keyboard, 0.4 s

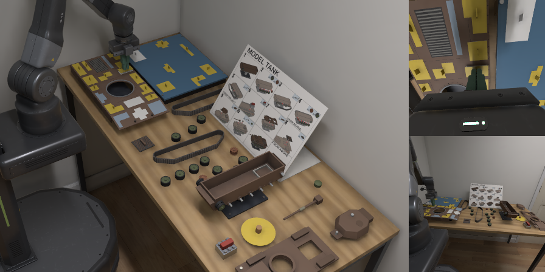R -246 1219 1706, 0 100 0, 83 0 55, 1. Base. Camera 2102, 4 68 73, 100 -5 0

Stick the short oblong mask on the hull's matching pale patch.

> f6 x1
